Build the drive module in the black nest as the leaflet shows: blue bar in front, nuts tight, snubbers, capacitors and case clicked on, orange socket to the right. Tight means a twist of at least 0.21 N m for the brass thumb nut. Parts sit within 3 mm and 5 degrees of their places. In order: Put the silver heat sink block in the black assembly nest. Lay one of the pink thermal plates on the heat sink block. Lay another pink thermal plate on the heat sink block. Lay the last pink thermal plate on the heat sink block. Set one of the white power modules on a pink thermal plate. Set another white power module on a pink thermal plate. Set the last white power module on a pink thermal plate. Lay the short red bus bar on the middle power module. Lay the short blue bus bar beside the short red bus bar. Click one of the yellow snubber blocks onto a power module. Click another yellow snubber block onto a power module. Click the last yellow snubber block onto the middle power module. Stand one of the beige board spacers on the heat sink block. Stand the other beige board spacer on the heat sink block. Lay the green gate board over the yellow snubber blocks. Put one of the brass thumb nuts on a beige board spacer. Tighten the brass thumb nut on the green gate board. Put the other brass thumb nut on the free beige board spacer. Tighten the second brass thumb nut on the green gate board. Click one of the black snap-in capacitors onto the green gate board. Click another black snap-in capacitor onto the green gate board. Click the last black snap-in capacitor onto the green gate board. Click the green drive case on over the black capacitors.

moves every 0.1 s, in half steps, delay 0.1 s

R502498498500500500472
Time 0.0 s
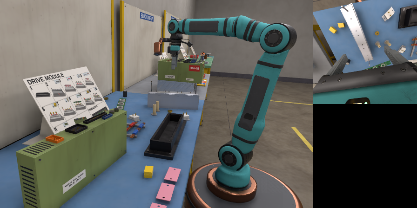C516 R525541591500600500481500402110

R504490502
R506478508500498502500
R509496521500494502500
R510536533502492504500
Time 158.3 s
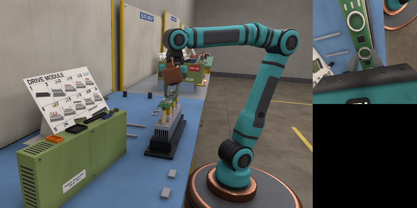C516 R514558483500600500597500474036

R502514500
R502514500
R502512500
R502508500
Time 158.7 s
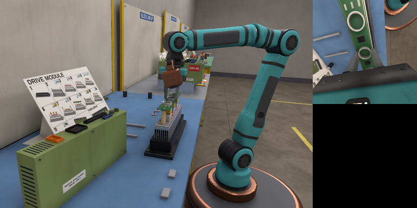C516 R514561483499600500597500474036

hold
hold
R502498500
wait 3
R502498500500500500514
R502498500500500500510
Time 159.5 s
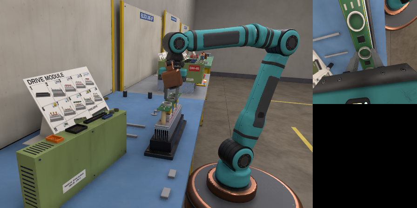C516 R514561483500600500597500474042

hold
hold
hold
R502490500
R500476502500500500534
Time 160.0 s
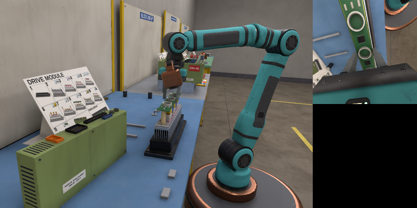C516 R514561483500600500597500474046

R491452518
R478428537
R456430568
R438450595
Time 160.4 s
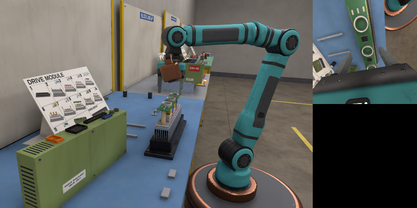C516 R511552488500600499597500474080

R427482614
R423504622
R421518624
R421524626
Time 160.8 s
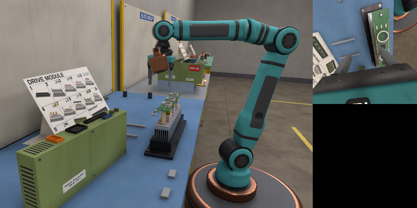C516 R499550506500600499597500474080

R421528626
R421528626
R421528626
R421528626
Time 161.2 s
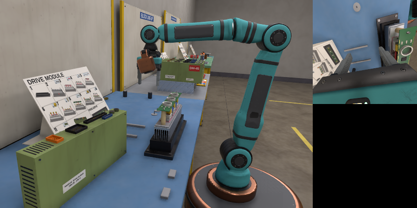C516 R488554523500600499597500474080

R419528626504502502500
R419528626
R421528624
R421528624502500500500
